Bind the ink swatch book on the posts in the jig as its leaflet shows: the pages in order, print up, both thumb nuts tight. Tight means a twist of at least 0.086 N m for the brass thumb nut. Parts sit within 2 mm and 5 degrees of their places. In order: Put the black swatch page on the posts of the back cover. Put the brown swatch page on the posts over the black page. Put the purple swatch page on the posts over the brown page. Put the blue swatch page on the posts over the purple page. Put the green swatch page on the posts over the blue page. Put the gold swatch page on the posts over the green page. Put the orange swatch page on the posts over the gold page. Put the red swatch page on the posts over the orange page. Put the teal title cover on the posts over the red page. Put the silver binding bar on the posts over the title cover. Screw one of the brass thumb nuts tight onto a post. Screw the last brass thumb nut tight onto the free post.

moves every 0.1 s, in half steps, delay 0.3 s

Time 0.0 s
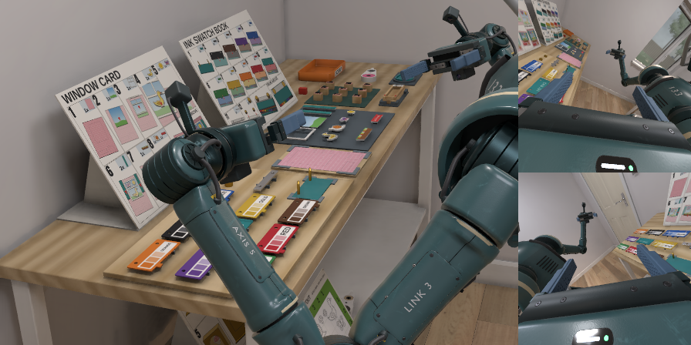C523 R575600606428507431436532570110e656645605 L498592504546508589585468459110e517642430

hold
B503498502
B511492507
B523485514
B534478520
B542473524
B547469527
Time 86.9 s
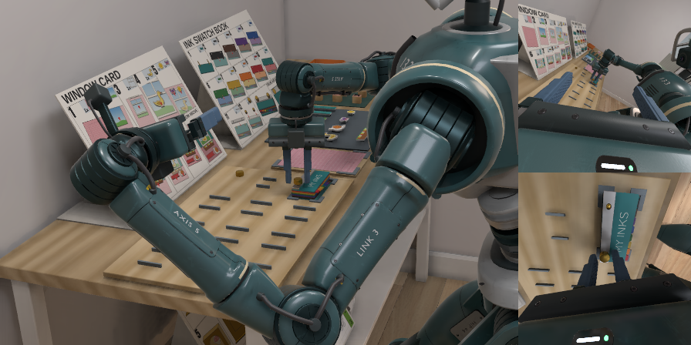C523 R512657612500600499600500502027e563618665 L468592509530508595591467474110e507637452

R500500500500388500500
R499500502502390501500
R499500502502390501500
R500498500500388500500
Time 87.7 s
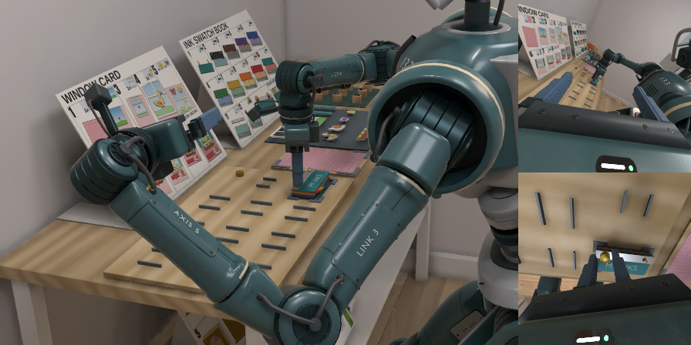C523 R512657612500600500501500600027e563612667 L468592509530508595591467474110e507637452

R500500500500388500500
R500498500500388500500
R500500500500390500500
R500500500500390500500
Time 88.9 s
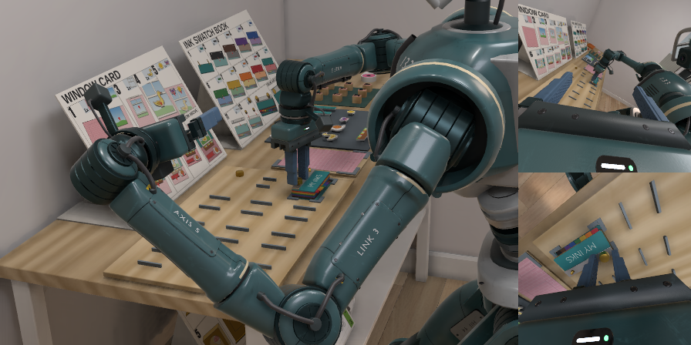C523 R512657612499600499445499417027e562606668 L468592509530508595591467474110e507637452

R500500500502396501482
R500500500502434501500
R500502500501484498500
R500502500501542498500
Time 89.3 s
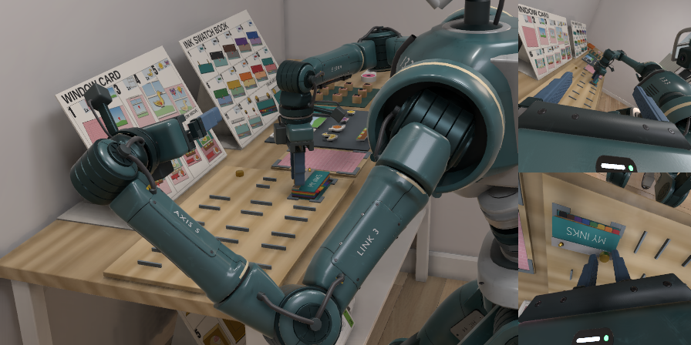C523 R512657612499600499524499403027e562604668 L468592509530508595591467474110e507637452

R500502500500588500500
R500502500499608502500e503502502
R500502500500612500500
R500502500498612499500
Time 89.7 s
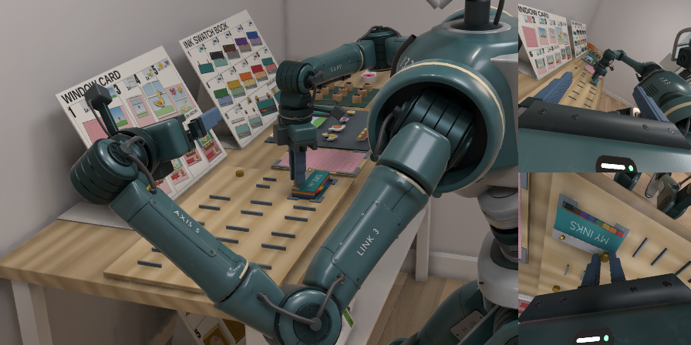C523 R512657612500600500521500402017e562604668 L468592509530508595591467474110e507637452

R500502500499612502500
R500502500499612502500
R500502500500612500500
R500502500500612500500
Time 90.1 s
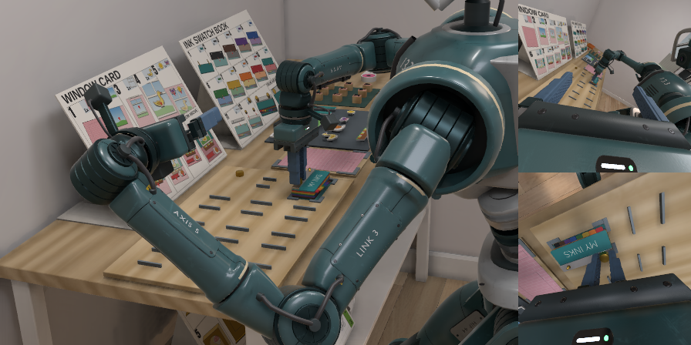C523 R512657612500600500443499418017e562605668 L468591509530508595591467474110e507637452

R500502500500610500500
R500502500499610502500
R500502500499612502500
R500502500500612500500
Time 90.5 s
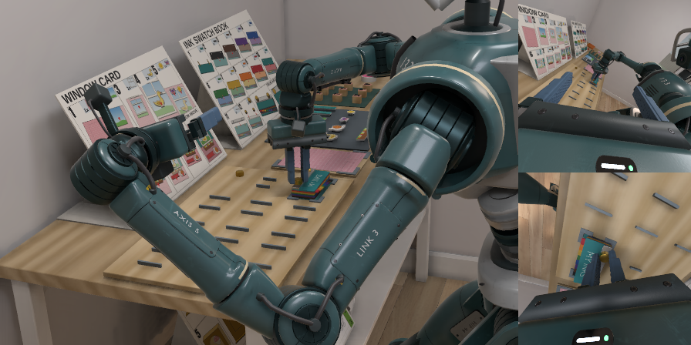C523 R512657612500600500401500487017e562607668 L468592509530508595591467474110e507637452

R498502499500612500500e498502499
R498502499500612500500
R500502500500610500500
R500502500500610500500
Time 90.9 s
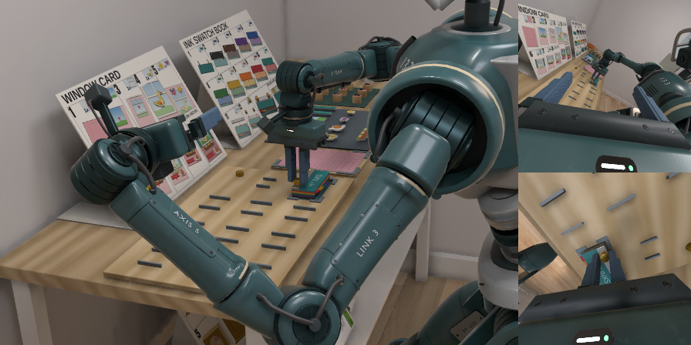C523 R512657612500600500423500564017e563610667 L468592509530508595591467474110e507637452

R500502500499612502500
R498502499499612502500
R498502499500612500500
R500502500500610500500
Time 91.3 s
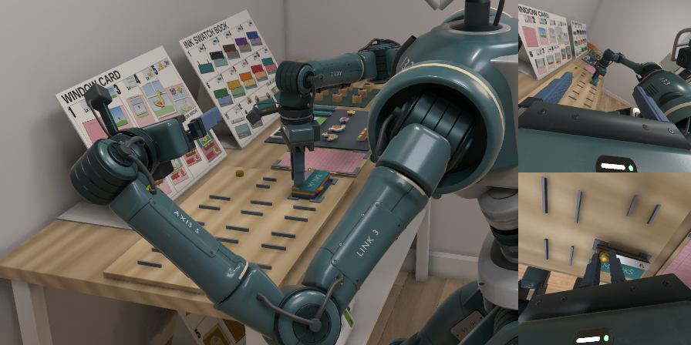C523 R512657612500600500494500600017e562611667 L468592509530508595591467474110e507637452

R500502500500612500500
R500502500500612500500
R500502500500612500500
R500502500500610500500
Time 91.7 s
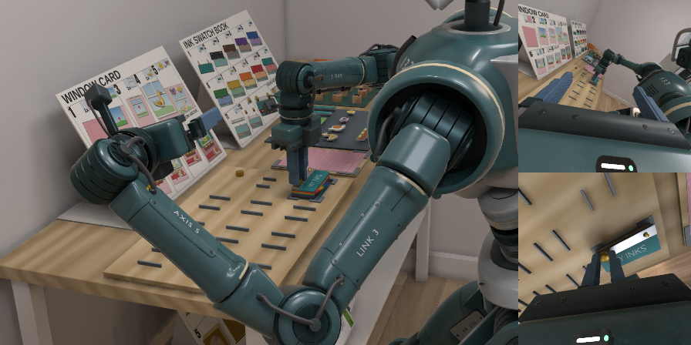C523 R512657612500600500569500572017e563614666 L468592509530508595591467474110e507637452

R500502500499604502500
R500502500499566502500
hold
hold
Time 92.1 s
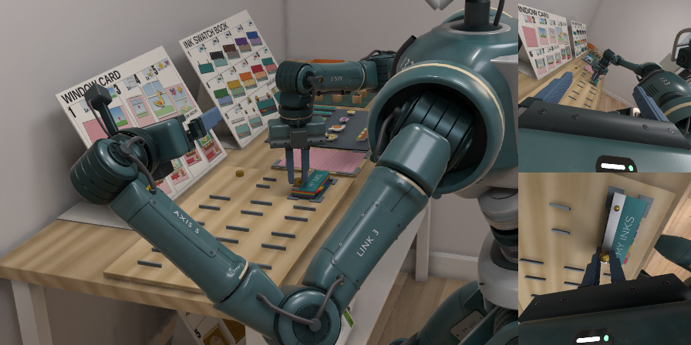C523 R512657612500600500600500498017e563617665 L468592509530508595591467474110e507637452

hold
R500502500500500500514
R500502500500500500509
hold
hold
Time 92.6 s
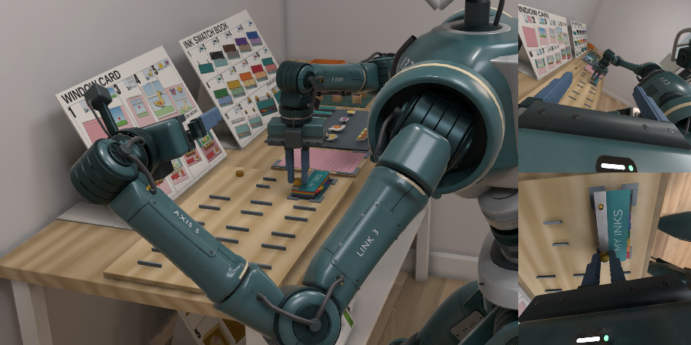C523 R512657612499600499598500479017e564619665 L468592509530508595591467474110e507637452

R500498500500474500500
R500498500500430500500
R500500500500400500500e498480506
R500500500500390500500
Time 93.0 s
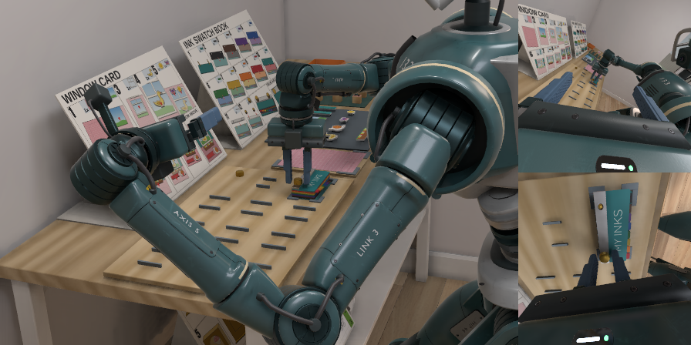C523 R512658612500600499598500478026e564619665 L468592509530508595591467474110e507637452

R500498500500388500500
R500500500500388500500
R500500500500390500500
R500500500500390500500
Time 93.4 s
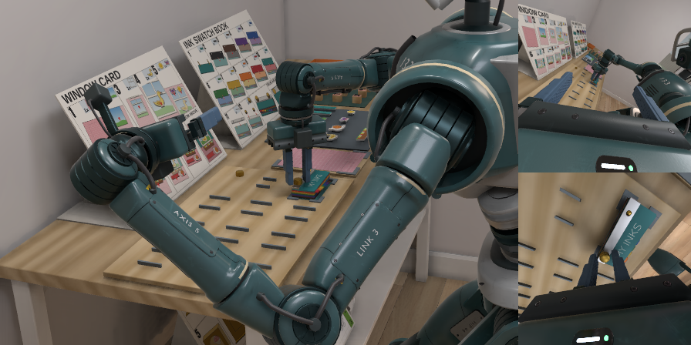C523 R512657612500600499591501541026e563616666 L468591509530508595591467474110e507637452

R499498502502388501500
R499498502502390501500
R500500500500390500500
R500500500500388500500
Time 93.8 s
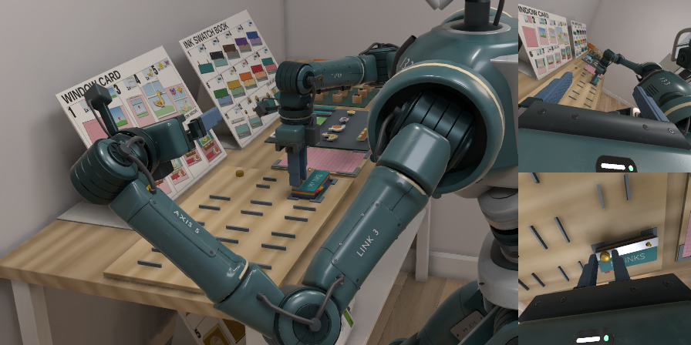C523 R512657612500600499532501595026e563613666 L468592509530508595591467474110e507637452

R500500500500388500500
R501500498500388500500
R500500500500390500500
R500500500500390500500
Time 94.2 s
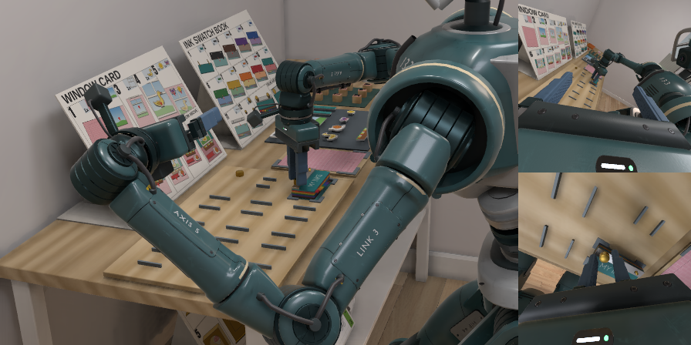C523 R512657612499600500452500588026e563611667 L468592509530508595591467474110e507637452

R500500500500388500500
R500500500500388500500
R500500500500388500500
R500500500501390498500e498484503
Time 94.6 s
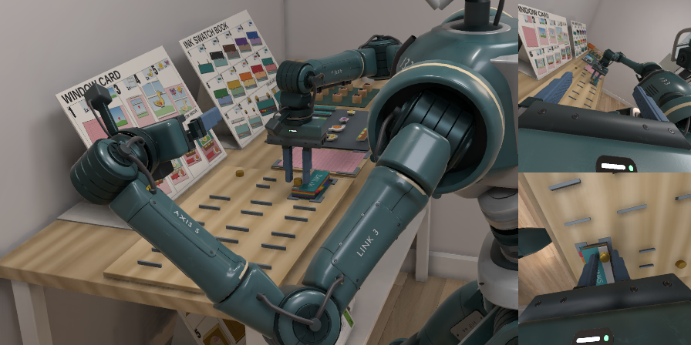C523 R512657612499600500403499525026e563609668 L468592509530508595591467474110e507637452

R500500500500390500500
R500500500500388500500
R500500500500388500500
R500500500500388500500
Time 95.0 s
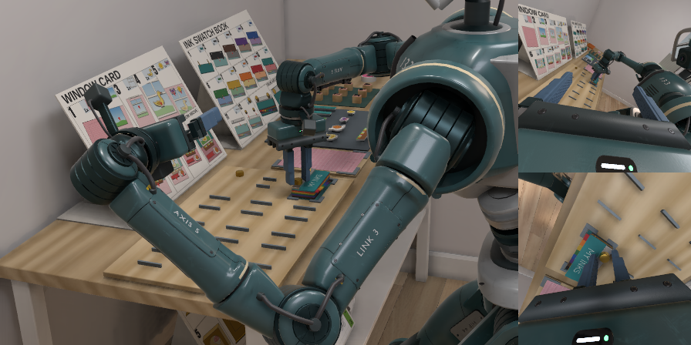C523 R512657612500600499416499445026e562607668 L468592509530508595591467474110e507637452

R500500500500390500500
R500500500502390501500
R500500500502412501482
R500502500500456500500
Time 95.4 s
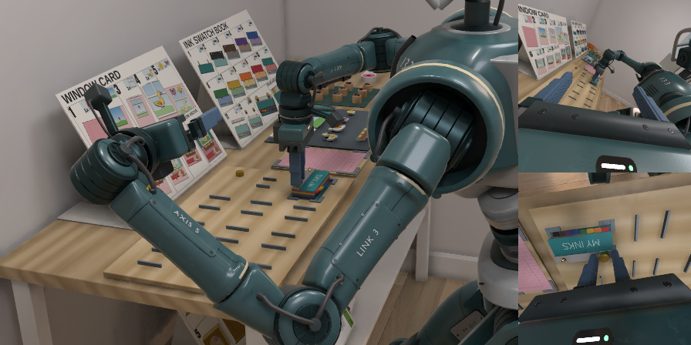C523 R512657612500600499484499401026e562605668 L468592509530508595591467474110e507637452

R500502500500514500500
R500502500500568500500
R500502500498600499500
R500502500498610499500
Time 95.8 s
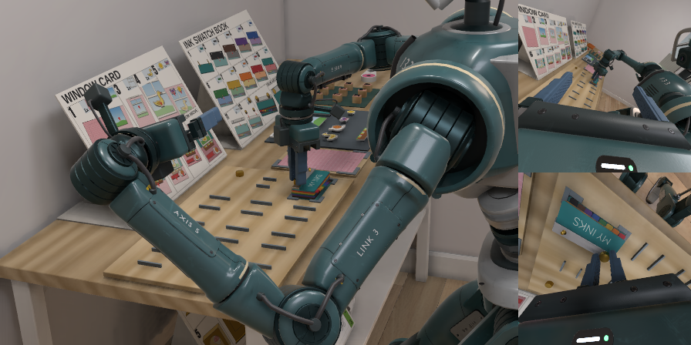C523 R512657612499600499542500409018e562604668 L468592509530508595591467474110e507637452

R500502500500612500500e498502499
R500502500500612500500
R500502500500612500500
R500502500500612500500
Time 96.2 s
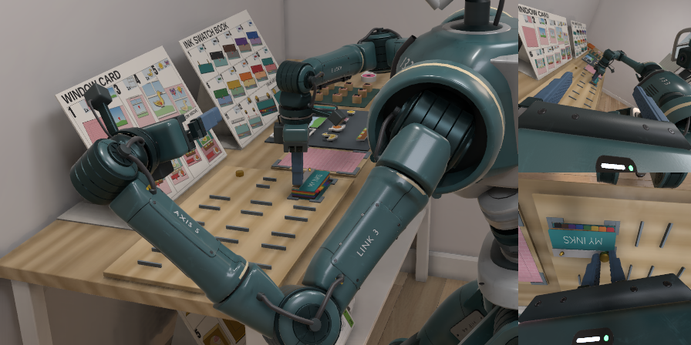C523 R512657612499600499481499402017e562605668 L468592509530508595591467474110e507637452

R500502500500612500500
R500502500500612500500
R500502500499610502500
R498502499499610502500
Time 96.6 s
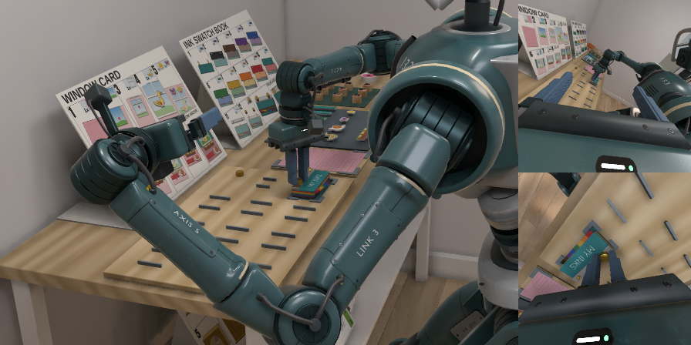C523 R512657612500600500415500448017e562607668 L468592509530508595591467474110e507637452

R498502499500612500500
R498502499500612500500
R498502499500610500500e500508497
R500502500499610502500
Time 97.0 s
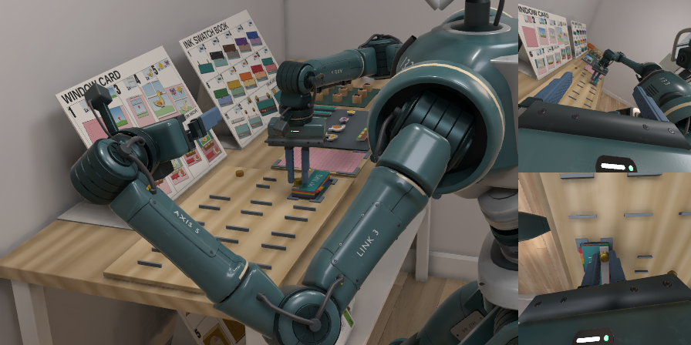C523 R512657612500600500404500527017e563609668 L468592509530508595591467474110e507637452

R498502499499612502500
R498502499500612500500
R498502499500612500500
R500502500500612500500
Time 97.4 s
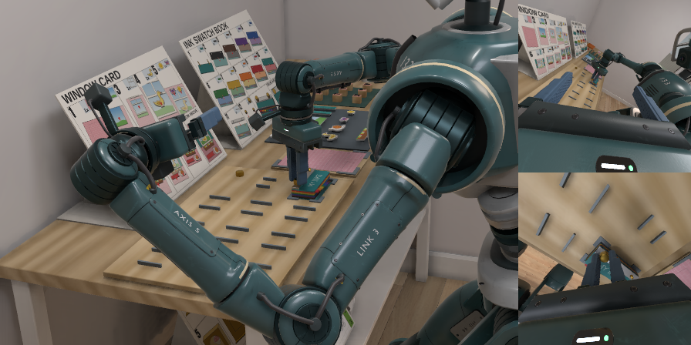C523 R512657612500600500455500589017e563611667 L468591509530508595591467474110e507637452

R500502500500612500500e501506498
R500502500500610500500
R498502499500610500500
R500502500500612500500
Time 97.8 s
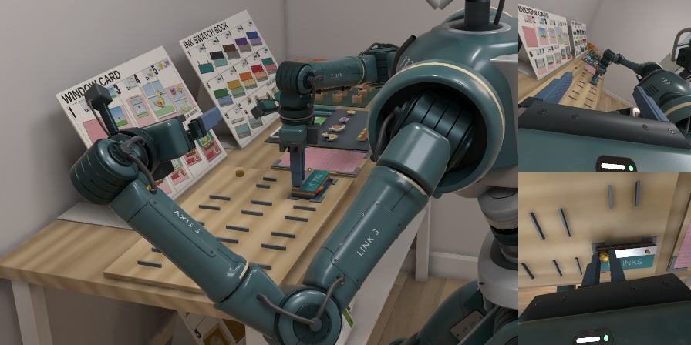C523 R512657612500600500535500594017e563614666 L468592509530508595591467474110e507637452

R500502500499612502500
R500502500499610502500
R500502500500586500500
R500502500500544500500
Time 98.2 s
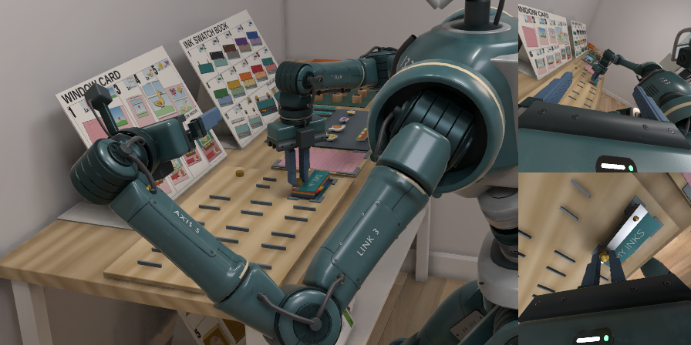C523 R512657612500600500593500538017e563616666 L468592509530508595591467474110e507637452

hold
hold
R500502500500498500515
R500502500500498500509
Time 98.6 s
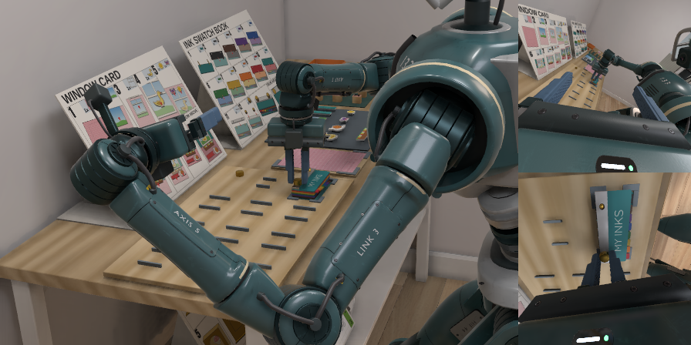C523 R512658612500600499598500479017e564618665 L468592509530508595591467474110e507637452

hold
hold
R500498500500492500500
R500498500500454500500
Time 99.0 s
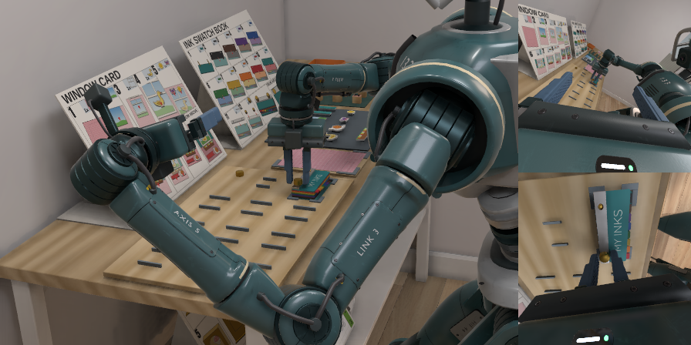C523 R512658612500600499598500479026e564619665 L468592509530508595591467474110e507637452

R500500500500414500500
R500500500500394500500
R500498500500390500500
R500498500500388500500
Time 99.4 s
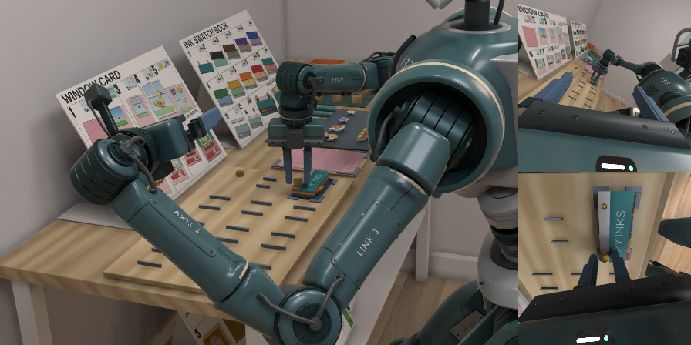C523 R512658612500600499600500493026e563618665 L468592509530508595591467474110e507637452

R500500500500388500500
R500500500500388500500
R500500500500388500500
R500500500500390500500
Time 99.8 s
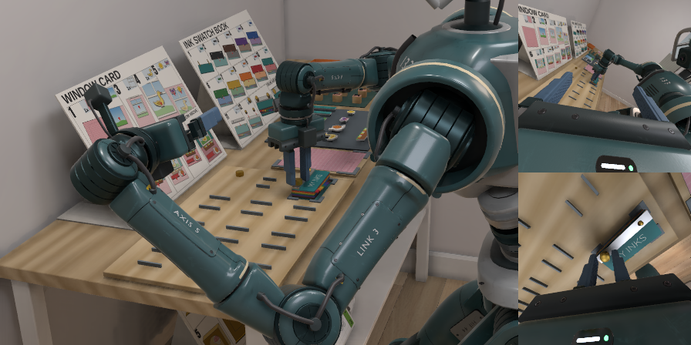C523 R512657612500600499575501567026e563615666 L468592509530508595591467474110e507637452

R499500502502390501500
R499500502502388501500
R500500500500388500500
R500498500500390500500
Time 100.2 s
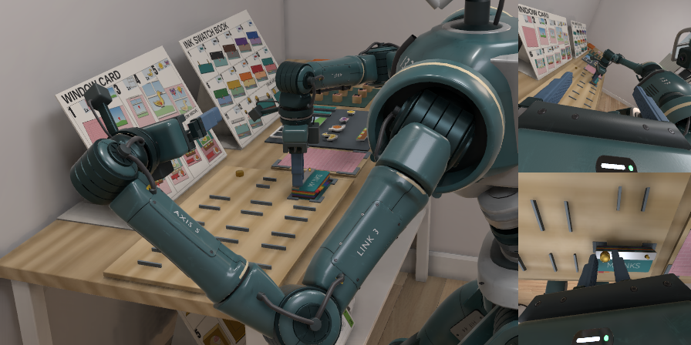C523 R512657612500600499501501600026e563613666 L468592509530508595591467474110e507637452

R500500500500390500500e499482504
R500500500500388500500
R500500500500388500500
R500500500501388498500
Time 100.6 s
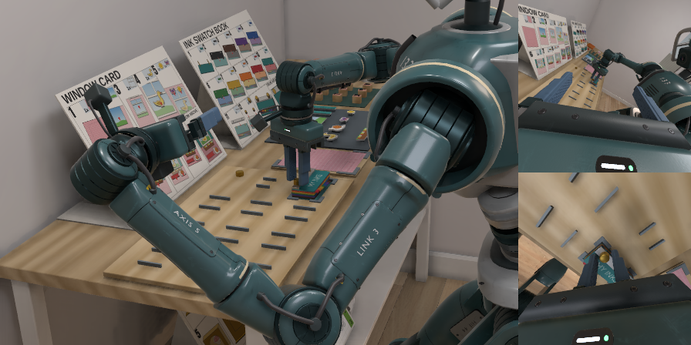C523 R512657612499600500428500569026e563610667 L468592509530508595591467474110e507637452

R500500500501388498500
R500500500500388500500
R500500500500390500500
R500500500500388500500
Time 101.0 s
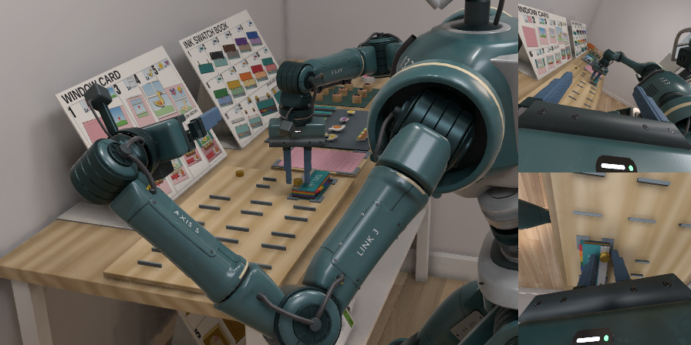C523 R512657612499600500400499494026e562608668 L468592509530508595591467474110e507637452

R500500500500388500500
R500500500500390500500
R500500500500390500500
R500500500501388498500
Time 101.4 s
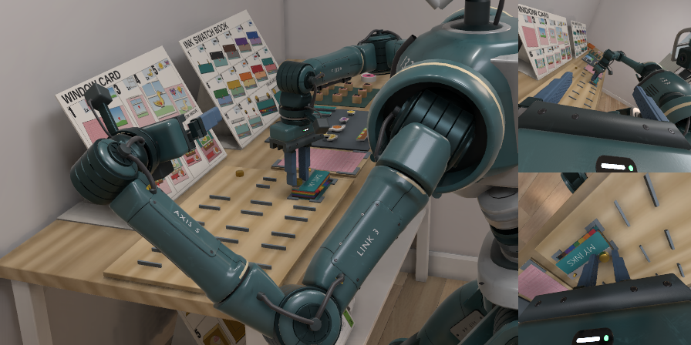C523 R512657612499600500429499429026e562606668 L468592509530508595591467474110e507637452

R500500500501396498482
R500500500500436500500
R500502500500484500500
R500502500500542500500
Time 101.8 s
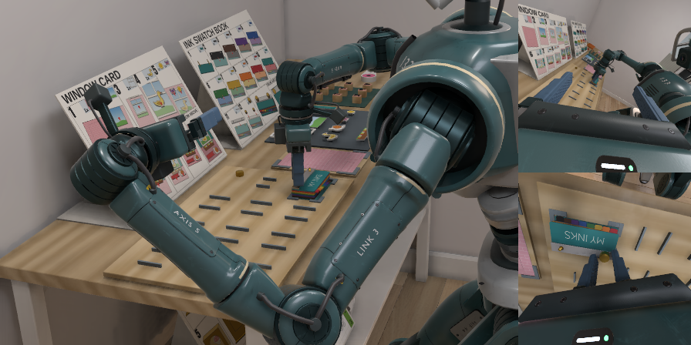C523 R512657612499600499514499401026e562604668 L468592509530508595591467474110e507637452

R500502500500588500500
R500502500500608500500e500502500
R500502500500612500500
R500502500500612500500
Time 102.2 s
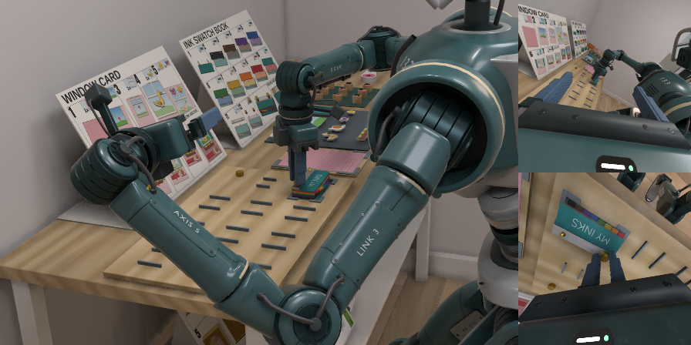C523 R512657612500600499537499407017e562604668 L468592509530508595591467474110e507637452

R501502498500612500500
R501502498499610502500
R501502498499610502500
R500502500500612500500
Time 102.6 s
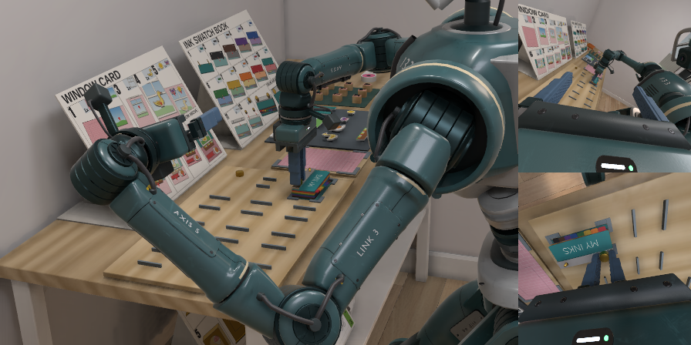C523 R512657612500600500451500413017e562605668 L468592509530508595591467474110e507637452

R500502500500612500500
R500502500500612500500
R500502500500612500500
R500502500500612500500e500502500
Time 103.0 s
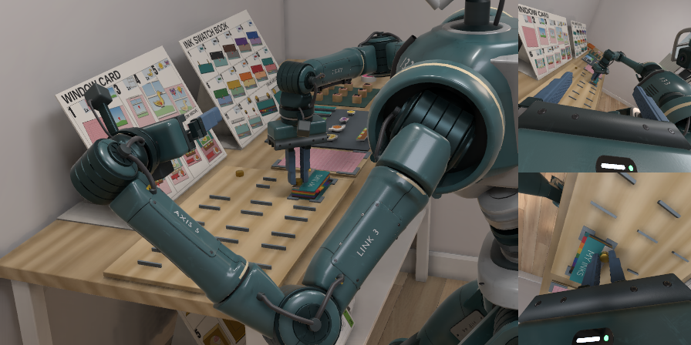C523 R512658612499600500403499476016e562608668 L468592509530508595591467474110e507637452

R500502500499610502500
R500502500499610502500
R500502500500612500500
R500502500500612500500
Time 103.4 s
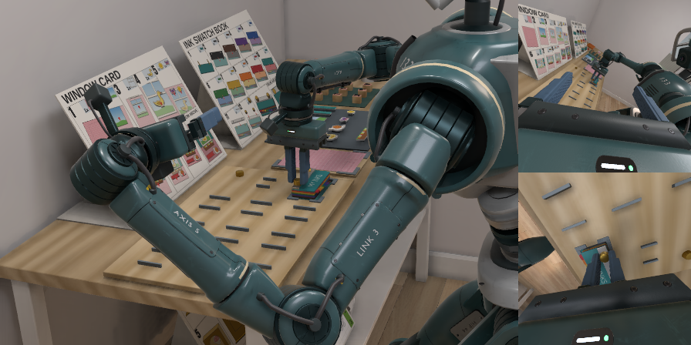C523 R512658612500600500417500556016e562609667 L468592509530508595591467474110e507637452

R500502500500612500500
R500502500500612500500
R500502500500612500500
R500502500500612500500
